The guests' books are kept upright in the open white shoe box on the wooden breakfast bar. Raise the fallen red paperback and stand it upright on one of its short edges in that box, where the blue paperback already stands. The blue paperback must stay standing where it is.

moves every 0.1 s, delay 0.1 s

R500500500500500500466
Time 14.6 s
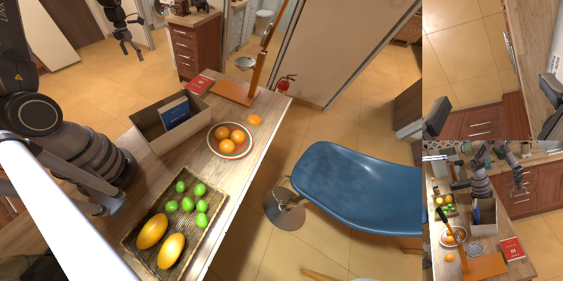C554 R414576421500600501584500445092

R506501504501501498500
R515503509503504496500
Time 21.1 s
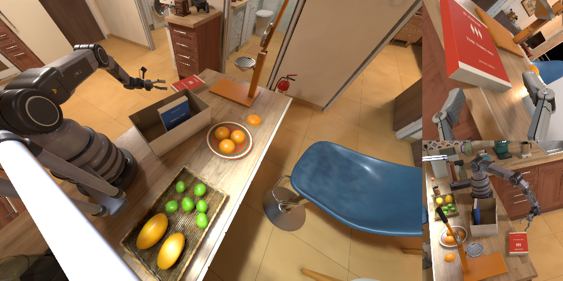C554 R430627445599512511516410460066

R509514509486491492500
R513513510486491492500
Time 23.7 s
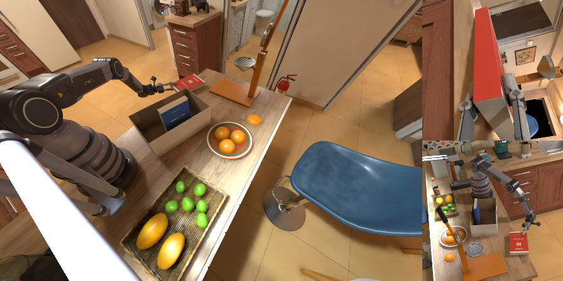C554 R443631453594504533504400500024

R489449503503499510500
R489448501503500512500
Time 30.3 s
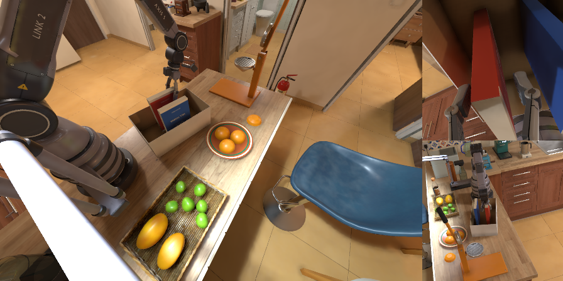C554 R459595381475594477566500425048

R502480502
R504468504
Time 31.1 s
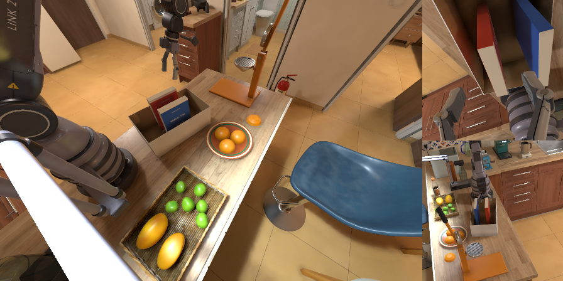C554 R462571384474594477566500425069

hold
hold
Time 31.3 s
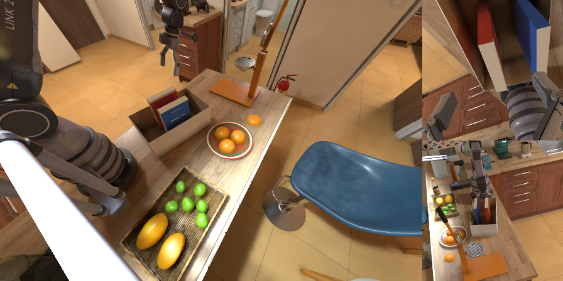C554 R462569384474594477566500425086

hold
hold
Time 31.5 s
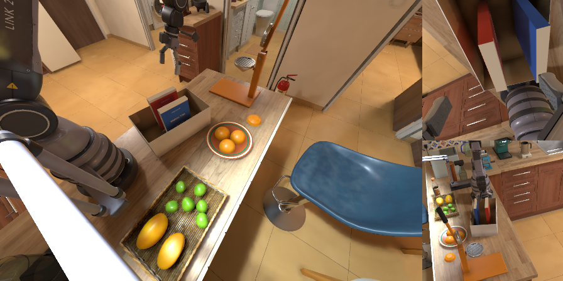C554 R462569384474594477566500425092

hold
hold
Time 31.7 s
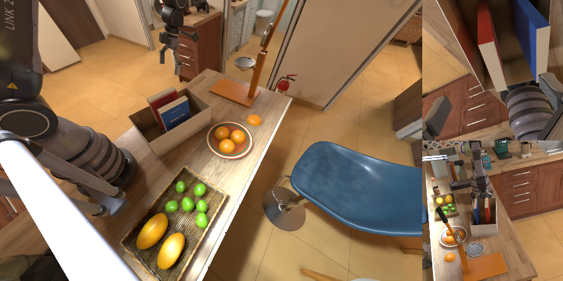C554 R462569384474594477566500425092

hold
hold
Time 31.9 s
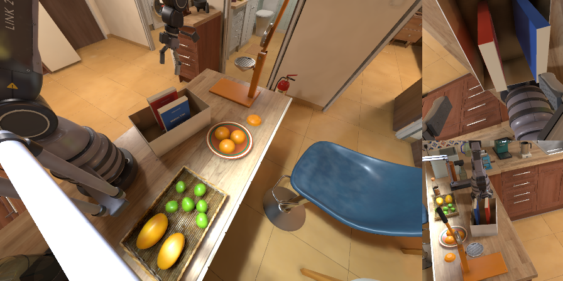C554 R462569384474594477566500425092

hold
hold
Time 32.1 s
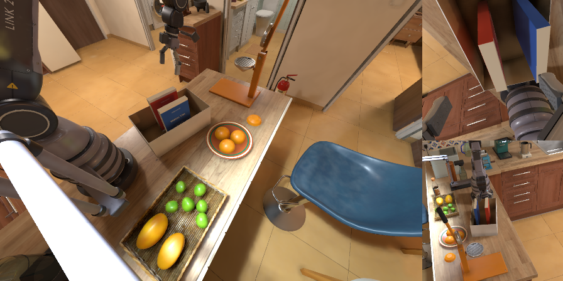C554 R462569384474594477566500425092

done
